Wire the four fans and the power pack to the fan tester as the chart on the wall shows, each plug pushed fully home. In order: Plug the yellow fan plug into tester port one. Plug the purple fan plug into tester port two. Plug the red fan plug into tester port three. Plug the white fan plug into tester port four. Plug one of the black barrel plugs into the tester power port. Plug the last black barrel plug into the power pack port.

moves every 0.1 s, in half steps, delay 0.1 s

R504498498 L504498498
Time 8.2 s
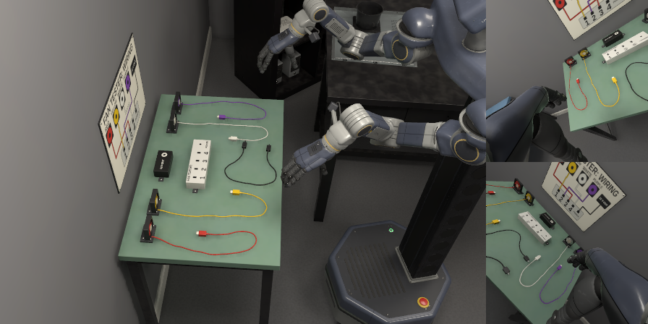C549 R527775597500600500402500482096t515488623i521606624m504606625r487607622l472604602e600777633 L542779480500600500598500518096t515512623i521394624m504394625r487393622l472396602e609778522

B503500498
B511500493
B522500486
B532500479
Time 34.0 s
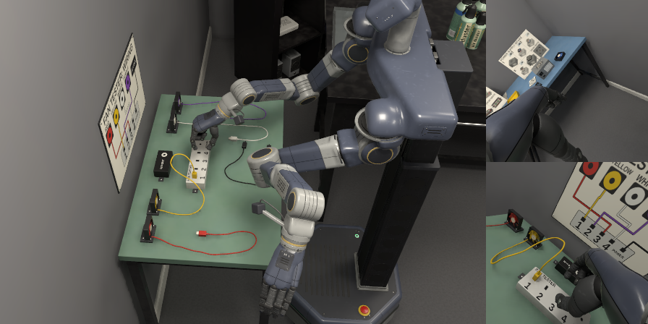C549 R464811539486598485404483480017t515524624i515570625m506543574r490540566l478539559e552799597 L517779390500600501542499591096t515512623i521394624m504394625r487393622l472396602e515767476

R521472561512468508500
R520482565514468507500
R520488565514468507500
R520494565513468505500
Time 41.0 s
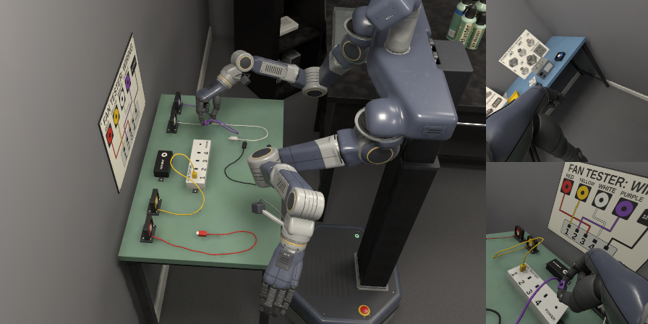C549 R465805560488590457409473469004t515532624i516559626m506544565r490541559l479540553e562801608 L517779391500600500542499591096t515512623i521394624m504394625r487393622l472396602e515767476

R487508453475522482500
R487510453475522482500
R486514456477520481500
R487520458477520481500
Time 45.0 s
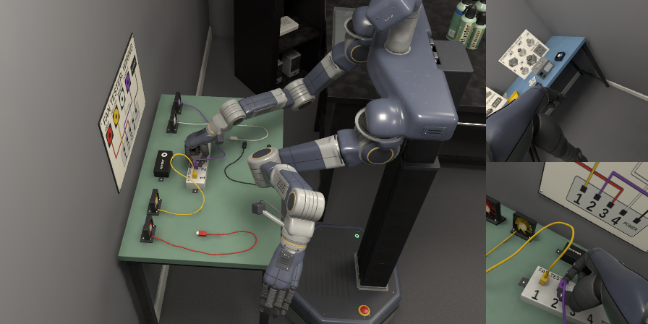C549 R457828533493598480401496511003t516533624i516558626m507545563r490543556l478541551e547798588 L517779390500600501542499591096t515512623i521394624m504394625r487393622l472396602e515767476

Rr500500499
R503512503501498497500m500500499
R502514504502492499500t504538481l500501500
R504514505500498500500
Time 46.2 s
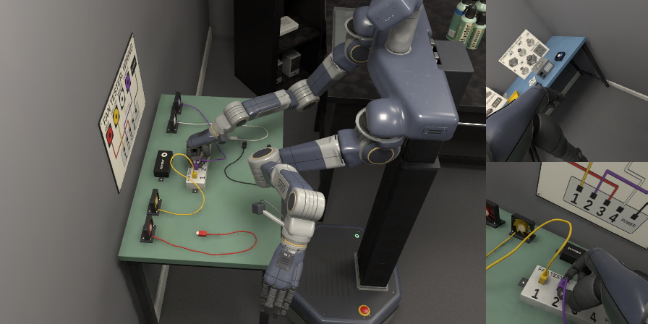C549 R457830533489596476401491512002t516535624i516558626m507545563r490543556l478542551e551800589 L518779390500600501542499591096t515512623i521394624m504394625r487393622l472396602e515767476

R507530501
R508532503
R508532503
R508532503503500497500
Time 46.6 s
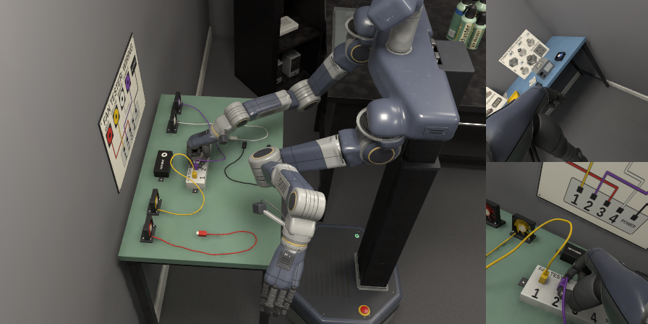C549 R458830533487596476401490511002t516536624i516559626m507545563r490543556l478542551e552801589 L518779390500600501542499591096t515512623i521394624m504394625r487393622l472396602e515767476

hold
hold
R505520502t503530486i507465482
R504508500t502526489i505469486
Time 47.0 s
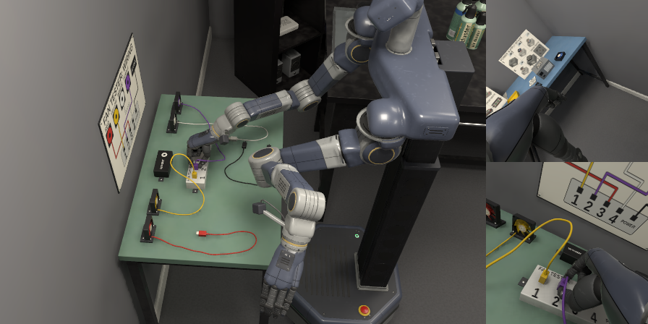C549 R458830533487596476401489511002t516536624i516559626m507545563r490543556l478542551e552801589 L518779390500600501542499591096t515512623i521394624m504394625r487393622l472396602e515767476

R503502501t502523491i505472488
R503500501t502521492i505474489
R503500501t501514495i503482493m500500502r500499502l501499501
Rt500501499i501498498m500499507r500498506l501499503
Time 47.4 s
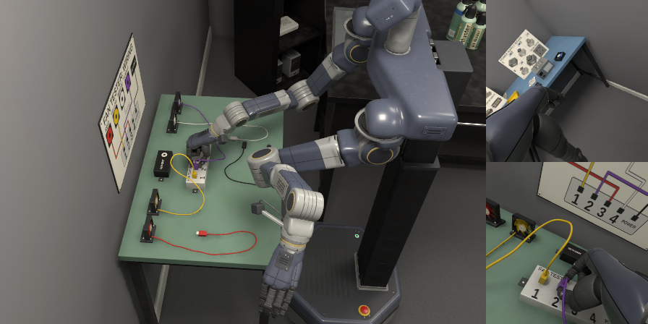C549 R457830533489597477401491511003t516535624i515559626m507545563r490543556l478542551e551800589 L517779390500600501542499591096t515512623i521394624m504394625r487393622l472396602e515767476

Rt500491500i500508499l501497506
Rt500490500i499510499m500499509r500499507l501498507
R503498501t499490501i498509500
Rt499496500i499504500r500499503l500500502
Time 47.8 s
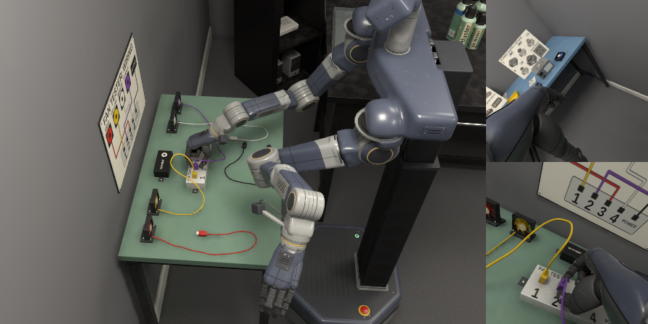C549 R458830533489597477401491511011t516528624i516565625m507543570r490541563l479539557e551800589 L517779390500600501542499591096t515512623i521394624m504394625r487393622l472396602e515767476

Rt500499500l500500501
R503496503i500499500r500500501
R509480511
R517462521500498500500
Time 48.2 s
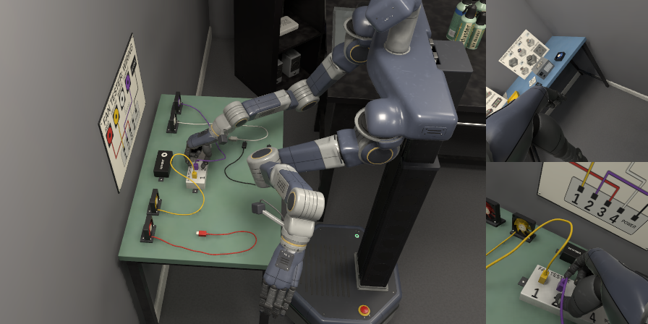C549 R458830533489597477401491511017t515525624i515569625m507543574r490540566l479539559e551800589 L517779390500600501542499591096t515512623i521394624m504394625r487393622l472396602e515767476

R522442521503490503500
R522430517507480506500
R520430507509472507500
R517436493512468508500e474478521
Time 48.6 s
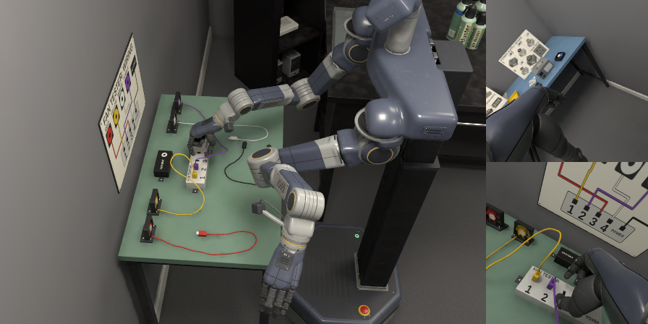C549 R462816537488597480401488500017t515524624i515569625m507543574r490540566l479539560e552800593 L517779391500600501542499591096t515512623i521394624m504394625r487393622l472396602e515767476

R514448470514466507500
R513460453514466507500
R514474440512466508500
R513482436512468508500
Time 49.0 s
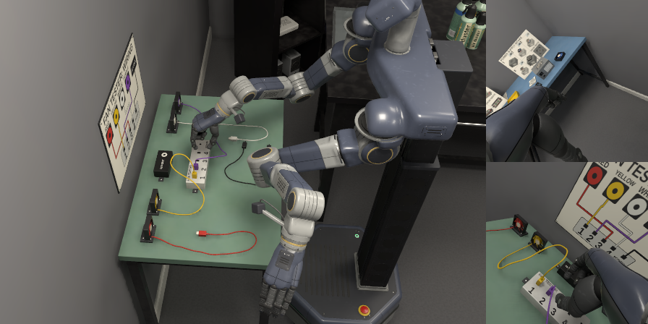C549 R464806532487598486404484476017t515524624i515569625m507543574r490540566l479539560e546796595 L517779391500600500542499591096t515512623i521394624m504394625r487393622l472396602e515767476

R512490434512466508500
R511494433512466508500
R509496433512466508500
R508498436512466508500
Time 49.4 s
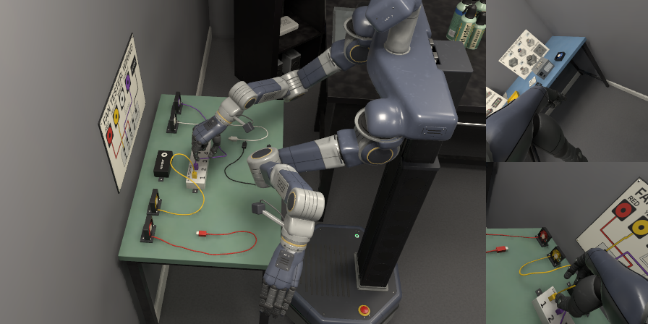C549 R467804515483598493417482448017t515524624i515569625m507543574r490540566l479539560e538790590 L517779390500600501542499591096t515512623i521394624m504394625r487393622l472396602e515767476

R508502436512468508500e470472480
R510504435512468508500
R510508435513466510500
R510510435513466510500
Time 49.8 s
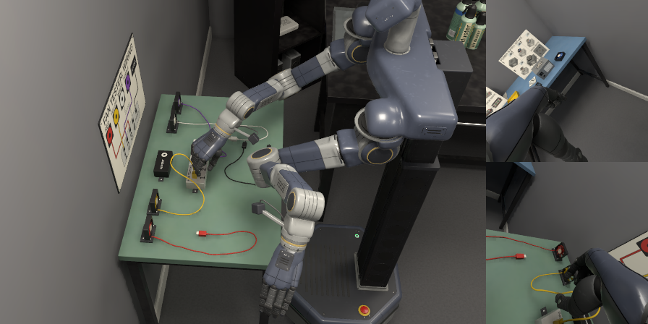C549 R468805502480598497431484429017t515524624i515569625m507543574r490540566l479539560e533785586 L517779390500600501542499591096t515512623i521394624m504394625r487393622l472396602e515767476

R511512437512466508500
R510516440512466508500
R510522440510466509500
R510528442510466509500
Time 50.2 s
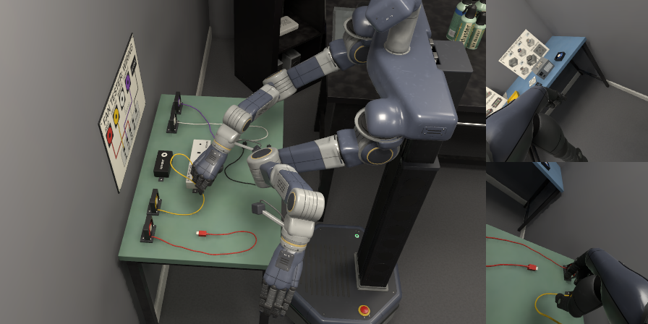C549 R469808488473596501453488412017t515524624i515569625m507543574r490540566l479539560e528780578 L517779390500600501542499591096t515512623i521394624m504394625r487393622l472396602e515767476

R510534446512468508500
R510536450512468508500
R510536461510470509500
R509532470508476508500
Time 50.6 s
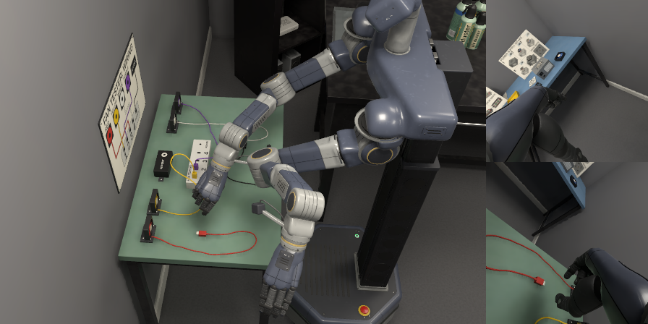C549 R471815475467594503478495403017t515524624i515569625m507543574r490540566l479539560e527776568 L517779390500600501542499591096t515512623i521394624m504394625r487393622l472396602e515767476

R507524480506482504500
R504516490503488503500
R503508497501494502500
hold
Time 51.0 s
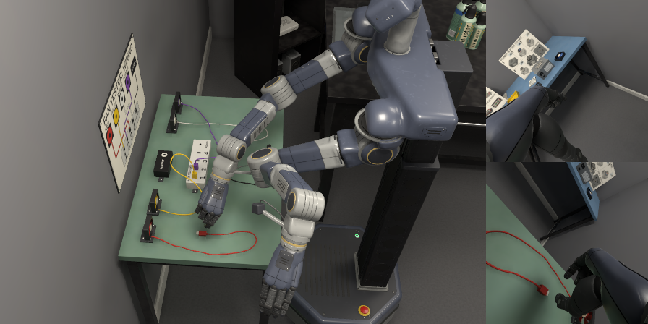C549 R471821470463593503493500400017t515524624i515569625m507543574r490540566l479539560e527775563 L517779390500600501542499591096t515512623i521394624m504394625r487393622l472396602e515767476

hold
hold
R501512502500500511500
R499528503502500521500e506512508
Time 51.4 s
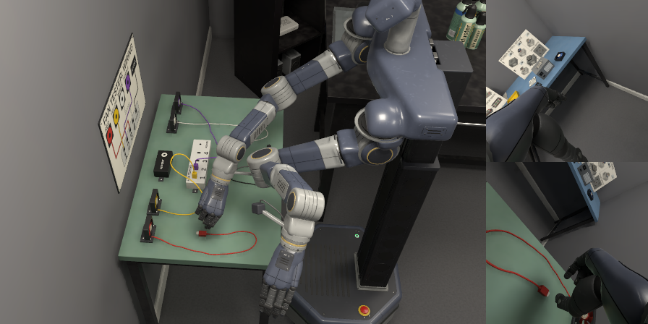C549 R471822470462592502493500400017t515524624i515569625m507543574r490540566l479539560e527775563 L517779390500600501542499591096t515512623i521394624m504394625r487393622l472396602e515767476

R498538505503500529500
R495542504501500534500
R497546503501500534500
R501546502501498534500
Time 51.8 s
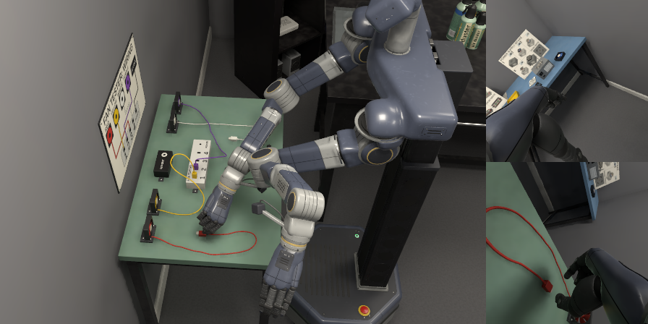C549 R469831470442582504493500400017t515524624i515569625m507543574r490540566l479539560e530780565 L517779390500600501542499591096t515512623i521394624m504394625r487393622l472396602e515767476

R503542501502498525500
R503536503502498514500t500503500i500496500
R503524501t500504500i500495500
R501514502499500503500i500495500
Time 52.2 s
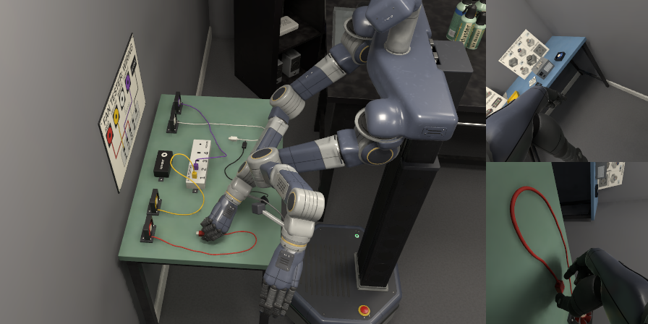C549 R469839470430571504495501400015t515526624i515567625m507543574r490540566l479539560e535786564 L517779390500600501542499591096t515512623i521394624m504394625r487393622l472396602e515767476

R502506504t500503500i501495500
Rt500503500i501495500
Ri501494500
Rt500503500i501493499
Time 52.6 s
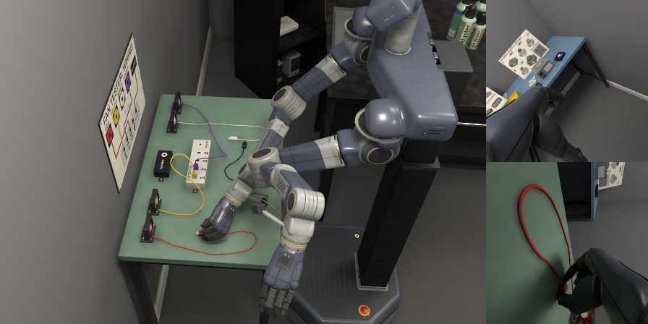C549 R469840470430571503495500400009t515530624i515563626m507543574r490540566l479539560e536787564 L517779390500600501542499591096t515512623i521394624m504394625r487393622l472396602e515767476

Rt500503500i501493499
R502502504t500503500i501493499
Ri501495499
Rt501508498i502491497m500500498r500500498l500500498
R502500504t501513496i502486495m500500497r500500497
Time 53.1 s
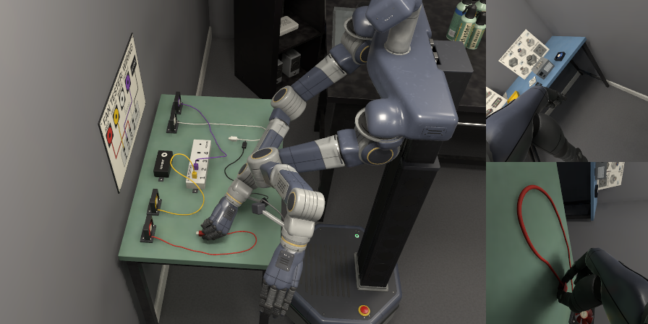C549 R469840470429571503495499400005t515531625i516559626m507543574r490540566l479539560e536787564 L517779390500600501542499591096t515512623i521394624m504394625r487393622l472396602e515767476

R500484506t501514495i502486494m500500497r500500497l501500497
R499466509499504498500t502514496i503484495m500500497r500500497
R500454511491510493500t501510498i502489497m500500497r500500497l501501497
R501450513481516486500t501506498i501493498m500500497r500500497
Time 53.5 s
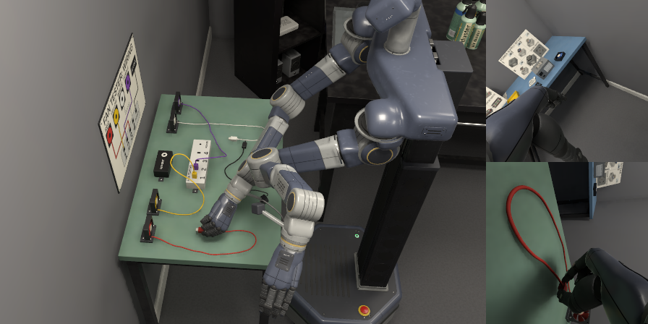C549 R468836471431572504493498400004t515532624i516558626m507543570r490540562l479539556e535787565 L517779390500600501542499591096t515512623i521394624m504394625r487393622l472396602e515767476

R498448516478520483500t501507498m500500497r500500497l500500498
R496448517477520481500m500500497r500501497l500500498
R496448521479520481500r500501498l500501498
R496450528479522481500e498500520
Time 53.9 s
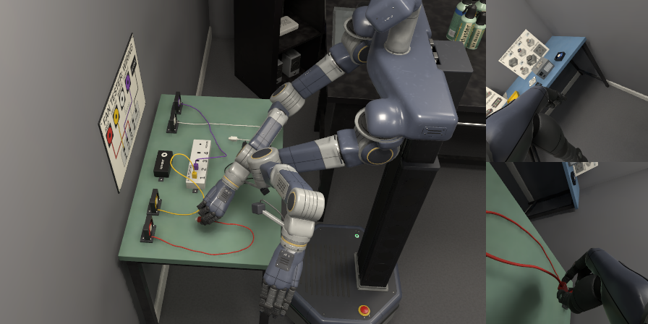C549 R468825474441581501477484404005t515531624i516558626m507544566r490541559l479540553e535788569 L517779390500600501542499591096t515512623i521394624m504394625r487393622l472396602e515767476

R496452532477522481500
R495454535477522481500
R495460539477522481500
R495464541477522481500
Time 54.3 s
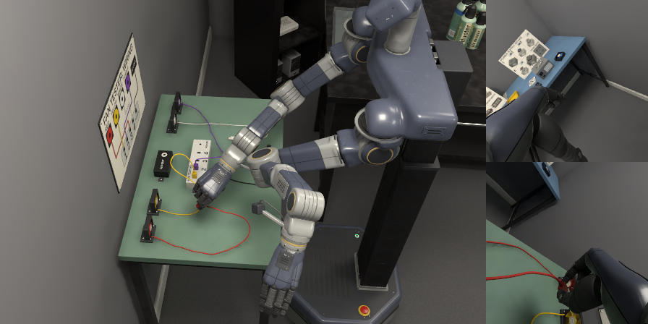C549 R467815481454589495458473413005t515531624i516558626m507544566r490541558l479541553e536789574 L517779390500600501542499591096t515512623i521394624m504394625r487393622l472396602e515767476

R494466544477520481500
R494470548477520481500
R493474551476522479500
R494478552479522481500
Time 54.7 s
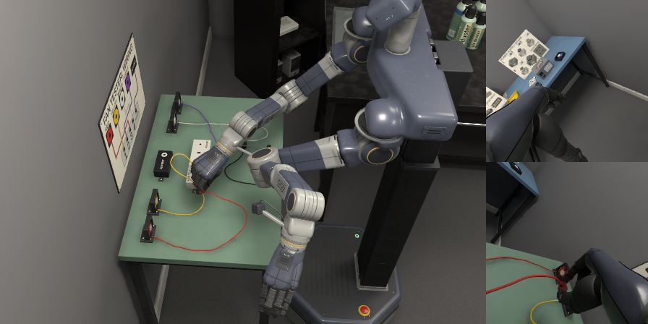C549 R466808490466593485441466427005t515531624i516558626m507544566r490541558l479541553e539792579 L517779390500600501542499591096t515512623i521394624m504394625r487393622l472396602e515767476

R494484552479520481500
R493486555477520481500
R493490555477522481500
R493492557477522481500
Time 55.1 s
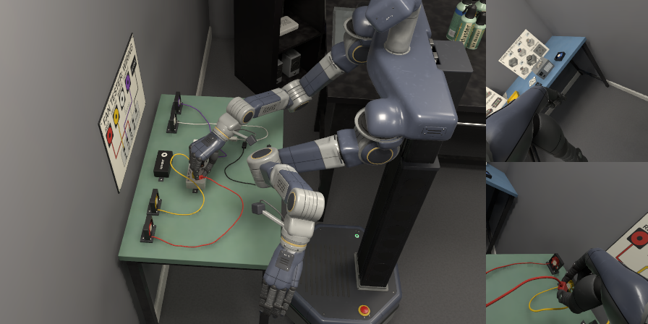C549 R464805502476593473425465444005t515531624i516558626m507544566r490541558l479541553e543796584 L517779390500600501542499591096t515512623i521394624m504394625r487393622l472396602e515767476

R493494557477520481500e517510521
R493498557479520481500
R495500556479522481500
R494502554477522481500
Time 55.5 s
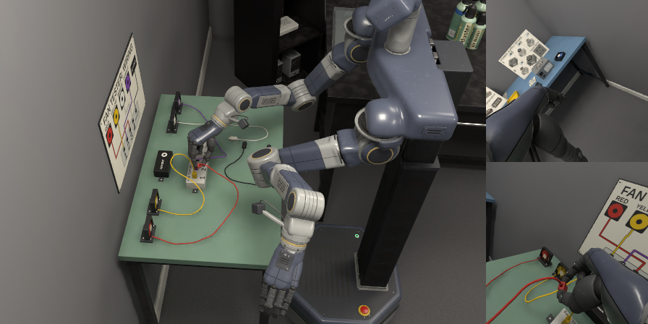C549 R462804513485591460412469463005t515531624i516558626m507544566r490541558l479541553e548799588 L517779390500600501542499591096t515512623i521394624m504394625r487393622l472396602e515767476

R493504555477520481500
R493506557477520481500
R495508556477522481500
R496510554479522481500
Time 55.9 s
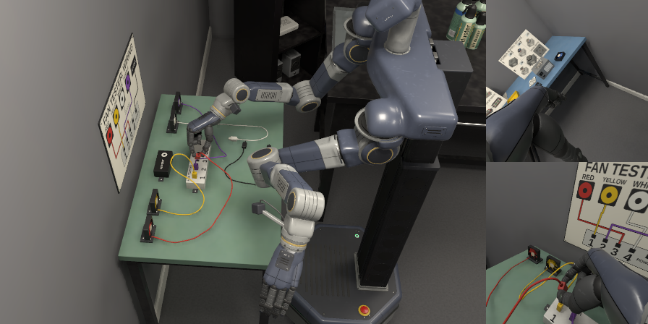C549 R461806525490584447404478483005t515531624i516558626m507544566r490541558l479541553e553802590 L517779390500600501542499591096t515512623i521394624m504394625r487393622l472396602e515767476

R494514554479520481500
R495522552477520481500
R495530550478520483500
R496540547482518484500
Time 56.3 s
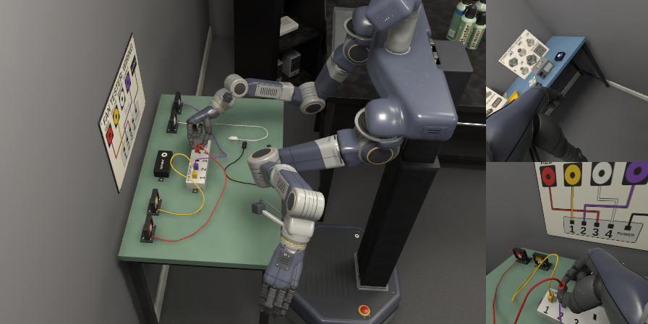C549 R459809536492575434400491502005t515531624i516558626m507544566r490541558l479541553e558804590 L517779390500600501542499591096t515512623i521394624m504394625r487393622l472396602e515767476

R497550540490510491500
R499556529497504497500
R501544517
R502530506i501494498m500501499r500501500
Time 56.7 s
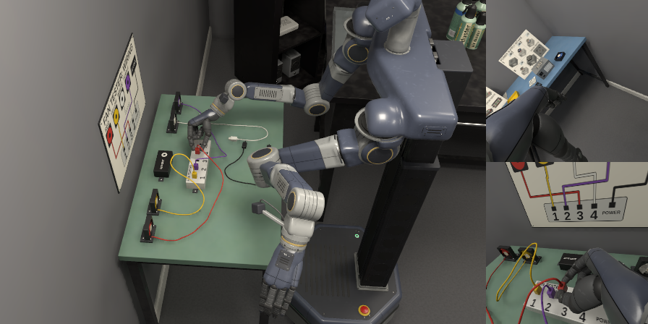C549 R458820543492571430400498509005t515531624i516558626m507544566r490541558l479541553e563806590 L517779391500600501542499591096t515512623i521394624m504394625r487393622l472396602e515767476

R503514501
hold
hold
R501506497496498510500
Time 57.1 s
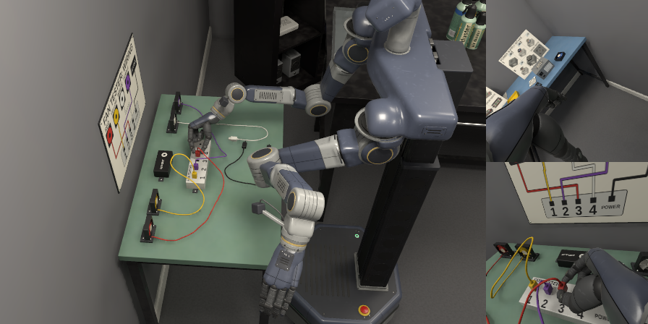C549 R458823544492571430400498509005t515531624i516558626m507545565r490542558l479541553e564807590 L517779390500600501542499591096t515512623i521394624m504394625r487393622l472396602e515767476

R501514497491496519500
R504516498492498518500t501508498i501493498
R504512500497500514500
R505510502499500509500
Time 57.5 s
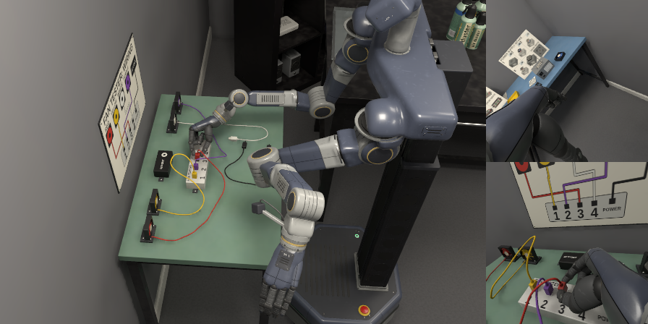C549 R458826543486567427401487508005t515532624i516558626m507545565r490542558l479541553e568808589 L517779391500600501542499591096t515512623i521394624m504394625r487393622l472396602e515767476

R503508503
R503506501
R504504500502502499500
R506502498514502496500t501508498i501492498
